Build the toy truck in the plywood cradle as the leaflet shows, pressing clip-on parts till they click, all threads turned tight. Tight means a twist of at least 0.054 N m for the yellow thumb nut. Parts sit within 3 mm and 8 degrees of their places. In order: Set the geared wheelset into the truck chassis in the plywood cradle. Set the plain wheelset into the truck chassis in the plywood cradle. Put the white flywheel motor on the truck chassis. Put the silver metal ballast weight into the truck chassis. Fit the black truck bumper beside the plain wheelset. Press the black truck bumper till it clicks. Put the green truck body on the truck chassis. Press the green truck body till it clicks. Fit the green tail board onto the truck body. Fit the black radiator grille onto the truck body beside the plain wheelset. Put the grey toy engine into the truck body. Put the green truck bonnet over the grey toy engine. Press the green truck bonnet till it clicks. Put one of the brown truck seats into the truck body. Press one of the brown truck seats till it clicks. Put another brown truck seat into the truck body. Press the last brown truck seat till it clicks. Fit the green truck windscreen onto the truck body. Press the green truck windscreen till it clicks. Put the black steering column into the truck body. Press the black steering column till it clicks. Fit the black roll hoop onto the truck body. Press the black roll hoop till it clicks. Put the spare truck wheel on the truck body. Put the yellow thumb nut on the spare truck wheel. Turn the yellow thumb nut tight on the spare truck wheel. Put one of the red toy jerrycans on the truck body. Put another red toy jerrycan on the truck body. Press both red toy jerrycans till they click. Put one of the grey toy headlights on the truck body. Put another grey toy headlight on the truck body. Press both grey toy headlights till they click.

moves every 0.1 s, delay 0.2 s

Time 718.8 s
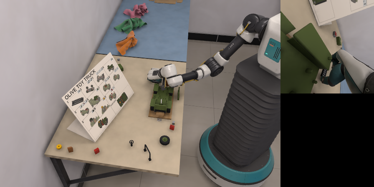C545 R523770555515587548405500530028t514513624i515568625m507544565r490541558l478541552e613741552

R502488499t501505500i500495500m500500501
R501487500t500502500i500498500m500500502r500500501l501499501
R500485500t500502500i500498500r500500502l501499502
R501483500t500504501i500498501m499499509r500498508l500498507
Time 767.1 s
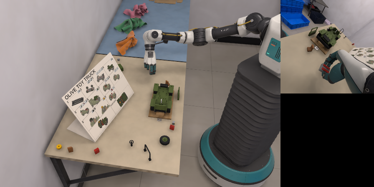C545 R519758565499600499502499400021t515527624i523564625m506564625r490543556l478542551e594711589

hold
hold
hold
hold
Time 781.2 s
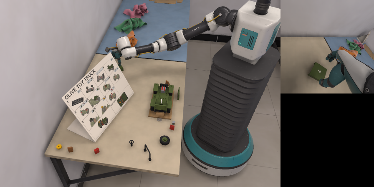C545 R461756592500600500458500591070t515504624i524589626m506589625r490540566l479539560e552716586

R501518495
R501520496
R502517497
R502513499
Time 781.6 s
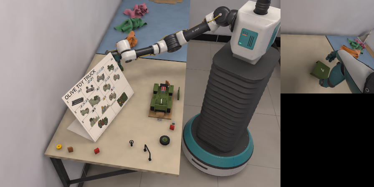C545 R460763590500600500458500591070t515504624i524589626m506589625r490540566l479539560e552717582

R502507500499499500500
hold
R502497501500500500500
Rt500506500i500496500m500495500
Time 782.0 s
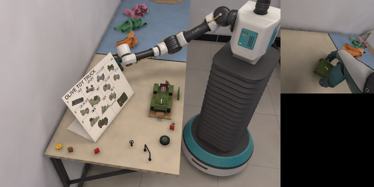C545 R460767590500600500457500590070t515504624i524589626m506589625r490540566l479539560e552718581

hold
Rt500505500i500496500m500495500
Rt500505500i500496500m500495500
Ri500495500m500495500
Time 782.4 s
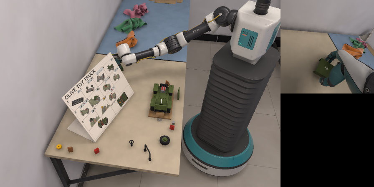C545 R460767590500600500458500591060t515510624i524585626m506584625r490540566l479539560e552718581

Rt500504500i500496500m500495500
Rt500504500i500495500m500495500
Rt500499500i500495500m501500500
Ri500499500m500501500
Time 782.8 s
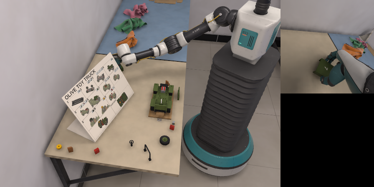C545 R460767590500600500458500591052t515513624i524580626m506580626r490540566l479539560e552718581

Rt501507500i500498500m500497499
Rt501515498i500496499m500493498r500500497l501500497
Rt501520497i499492499m500491498
R502496500t501518497m500491498r500500497
R502487500i499490499m500490498r500500497l501500497
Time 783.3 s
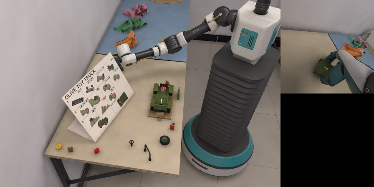C545 R460767590500600500458500591050t515514624i524579626m506579625r490540565l479539559e552718581

R501476500r500500497
R501470501r500500497l500500498
R502471500r500500497l500500498
R502481501
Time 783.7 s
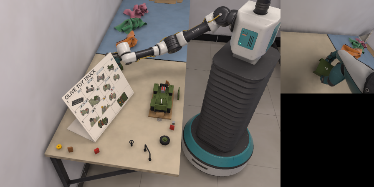C545 R460761590500600500457500591049t515514624i524578625m507578625r491539561l480539555e552717583

R502491500
Rt501518497i499491499r499501499l500501499
hold
hold
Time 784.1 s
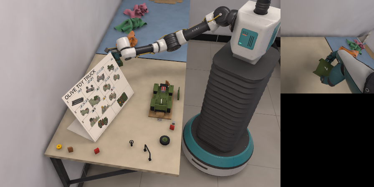C545 R460756590500600500458500591049t515514624i524578625m507578625r490540558l479540552e551716584

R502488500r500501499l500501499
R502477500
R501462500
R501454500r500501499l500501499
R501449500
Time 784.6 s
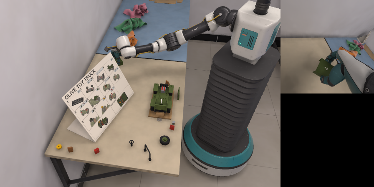C545 R460752590500600500457500591049t515514624i524578625m507578625r490541557l478541552e551715584

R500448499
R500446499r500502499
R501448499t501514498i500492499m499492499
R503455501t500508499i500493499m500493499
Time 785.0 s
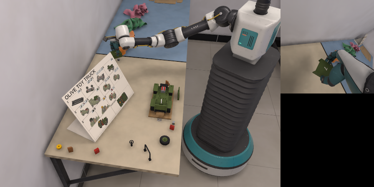C545 R460733590500600500458500591038t515521623i523574625m507574624r490541556l478542551e547709584

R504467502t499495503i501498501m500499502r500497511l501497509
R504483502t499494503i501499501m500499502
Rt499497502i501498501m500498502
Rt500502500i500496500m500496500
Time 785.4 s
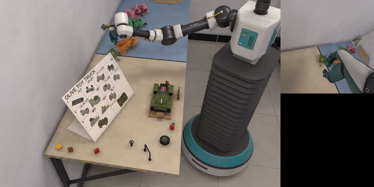C545 R460716590500600500458500591016t516534622i523565624m506565623r490542558l478541553e543701581

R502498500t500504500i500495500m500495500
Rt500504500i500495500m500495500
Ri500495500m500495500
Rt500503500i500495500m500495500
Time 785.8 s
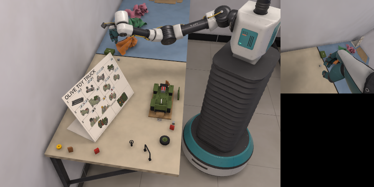C545 R460714590500600500458500591014t515532624i524561625m506561625r490540566l479539560e543701581

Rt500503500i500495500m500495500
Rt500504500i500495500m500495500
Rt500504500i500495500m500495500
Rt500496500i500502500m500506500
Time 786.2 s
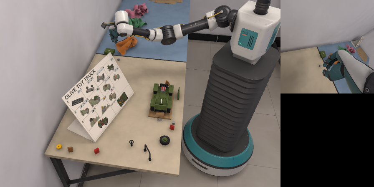C545 R460714590500600500458500591006t515535624i524556625m506556625r490540566l479539560e543701581

R501493501500497500500t500482500i500518500m500521500
R500488502500492500500t500471500i502531500m500529500
R498481503500487501500t500473500i500527500m500528500
R497478503500484500500i499519500
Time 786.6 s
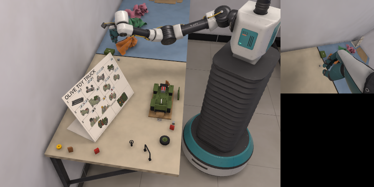C545 R460714590500600500456500590013t515532624i524558626m506561625r490540566l479539560e543701581

R497475504500482500500
R497475504500481500500
R496474505500481501500i500501499
R496474504500481501500
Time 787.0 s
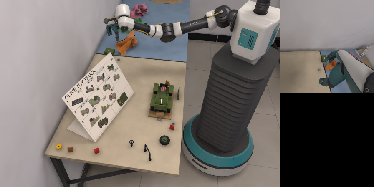C545 R458705591501600500436500577069t515505624i524589626m506589625r490540566l479539560e542698588

R496473504499480500500
R497474504499481500500
R496474505500481500500
R496474504500481501500
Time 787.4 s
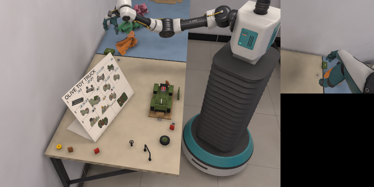C545 R456696593501600500418501557069t515505624i524589625m506589625r490540566l479539560e542692592

R496474504500481501500
R497476504500482501500
R498480503500485500500
R499484502500489500500
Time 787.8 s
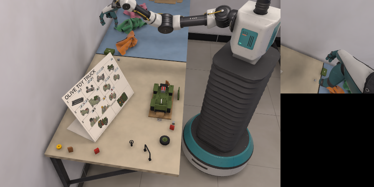C545 R454687595500600500407500536069t515505624i524589625m506589625r490540566l479539560e541687593

R501490501500494500500
hold
R502498500
hold
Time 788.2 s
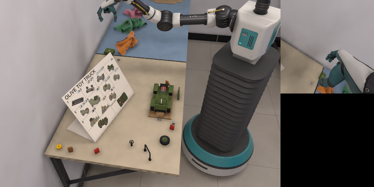C545 R453681596500600500402500520069t515505624i524589625m506589625r490540566l479539560e539682592

hold
B499499501
B494498503
B486495507
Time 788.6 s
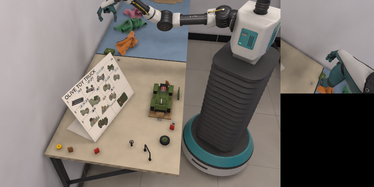C545 R453681596500600500402500520069t515505624i524589625m506589625r490540566l479539560e539682591

B478492511
B471489515
B465486518
B459484522
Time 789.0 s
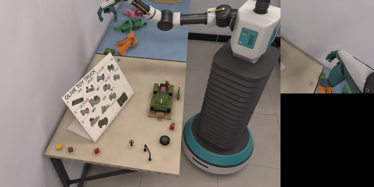C545 R454681597500600500402500518069t515505624i524589625m506589625r490540566l479539560e541682597

B456482524
B452481526
B449480527
B449480527
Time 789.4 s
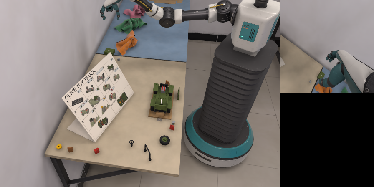C545 R457681601500600500401500512069t515505624i524589625m506589625r490540566l479539560e544682604

B448479528
B449479527
B452481525
B456482524
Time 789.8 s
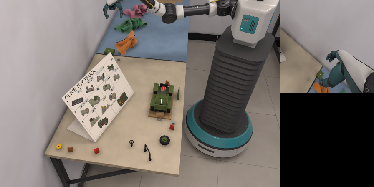C545 R462681607500600500400500503069t515505624i524589625m506589625r490540566l479539560e548682619

B462485521
B468487517
B474490514
B481493511
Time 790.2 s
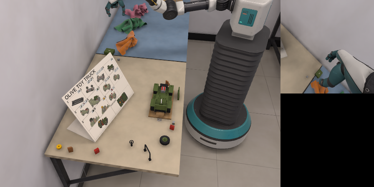C545 R465681612500600500400500497069t515505624i524589625m506589625r490540566l479539560e549682627

B488496506
hold
B496497502
B494495504
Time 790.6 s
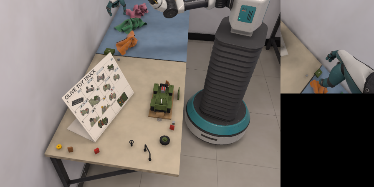C545 R466681615500600500400500494069t515505624i524589625m506589625r490540566l479539560e550683633

B488491507
B484488509
B479485512
B475482514
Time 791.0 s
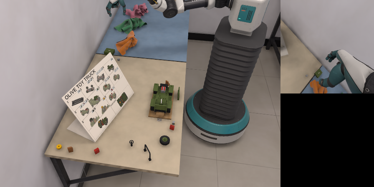C545 R465681615500600501400500493069t515505624i524589625m506589625r490540566l479539560e549682636

B471479516
B469477518
B467475519
B464473521
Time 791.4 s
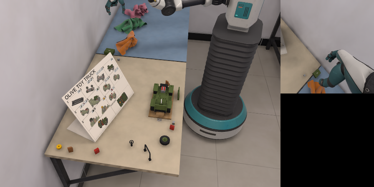C545 R464681619500600500401500489069t515505624i524589625m506589625r490540566l479539560e547682642

B462472522
B462472522
B461471522
B462472522
